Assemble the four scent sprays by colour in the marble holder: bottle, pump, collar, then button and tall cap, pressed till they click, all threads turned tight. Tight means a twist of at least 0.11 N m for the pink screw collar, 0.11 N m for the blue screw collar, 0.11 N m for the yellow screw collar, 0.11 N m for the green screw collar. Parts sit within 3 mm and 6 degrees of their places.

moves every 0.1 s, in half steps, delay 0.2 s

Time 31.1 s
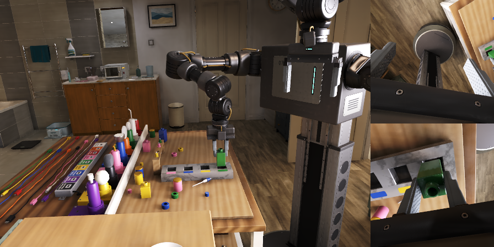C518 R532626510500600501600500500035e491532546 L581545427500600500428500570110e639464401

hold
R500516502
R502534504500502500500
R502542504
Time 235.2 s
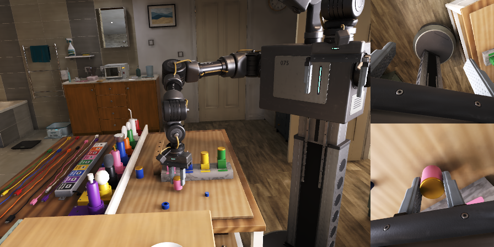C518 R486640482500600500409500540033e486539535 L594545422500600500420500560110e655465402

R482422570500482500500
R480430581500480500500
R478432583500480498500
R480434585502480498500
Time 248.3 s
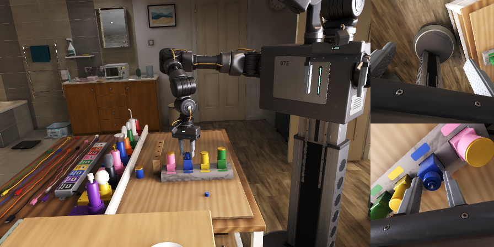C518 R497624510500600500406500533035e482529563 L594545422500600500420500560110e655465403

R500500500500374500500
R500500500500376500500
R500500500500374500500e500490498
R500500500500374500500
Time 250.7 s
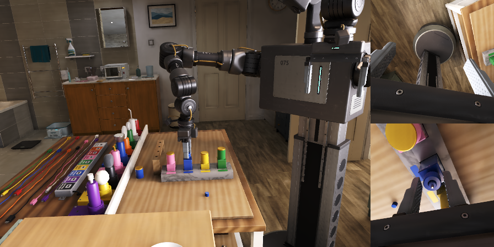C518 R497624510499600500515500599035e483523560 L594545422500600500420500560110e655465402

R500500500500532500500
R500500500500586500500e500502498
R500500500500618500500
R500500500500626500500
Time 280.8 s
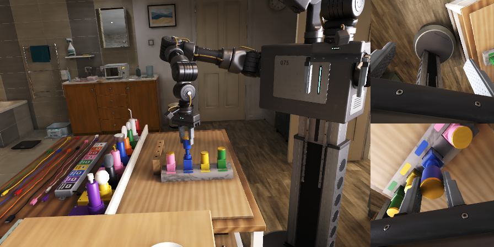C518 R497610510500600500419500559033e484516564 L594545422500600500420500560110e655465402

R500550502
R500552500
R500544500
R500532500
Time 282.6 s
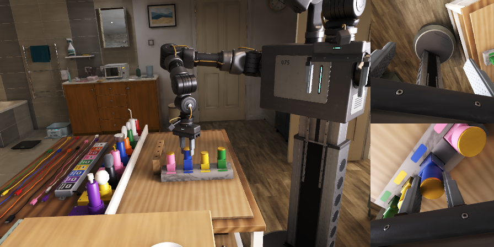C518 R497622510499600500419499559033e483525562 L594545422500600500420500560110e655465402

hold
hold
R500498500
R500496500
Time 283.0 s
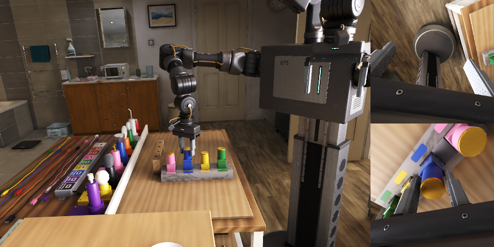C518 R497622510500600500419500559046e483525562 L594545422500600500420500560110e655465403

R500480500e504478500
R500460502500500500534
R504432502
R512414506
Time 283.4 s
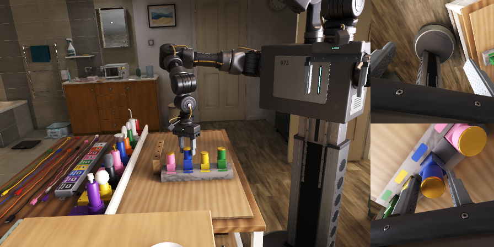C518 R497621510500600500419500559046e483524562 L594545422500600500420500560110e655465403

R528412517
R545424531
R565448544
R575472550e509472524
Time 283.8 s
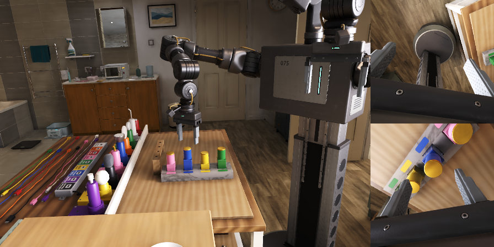C518 R499606511500600500419500559077e485514566 L594545422500600500420500560110e655465403

R567490546
R553498536
R529502519
hold
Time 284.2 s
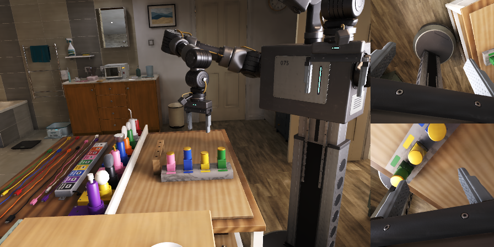C518 R511599520500600500419500559080e487508571 L594545422500600500420500560110e655465403

hold
R502500500
hold
hold
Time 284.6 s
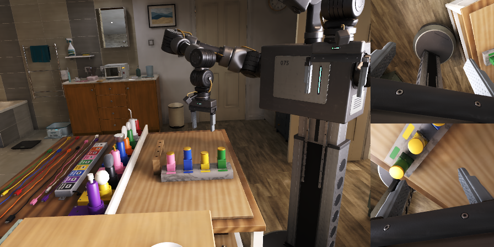C518 R515599522500600500419500559080e487508571 L594545422500600500420500560110e655465403

R500500500
hold
hold
hold
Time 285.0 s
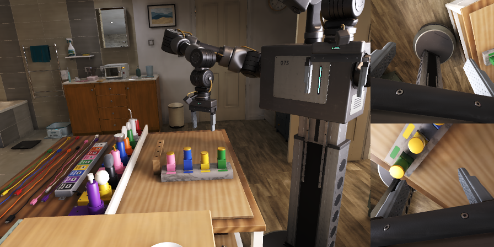C518 R515599522500600500419500559080e487508571 L594545422500600500420500560110e655465403

hold
hold
hold
hold
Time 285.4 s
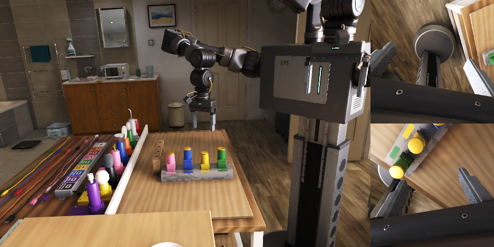C518 R515599522500600500419500559080e487508571 L594545422500600500420500560110e655465403

hold
hold
hold
hold
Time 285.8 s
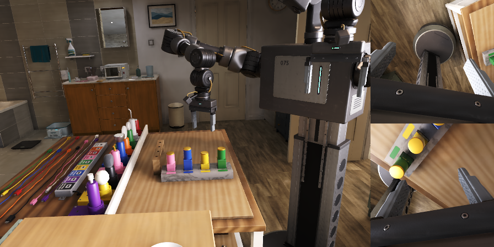C518 R515599522500600500419500559080e487508571 L594545422500600500420500560110e655465403

done
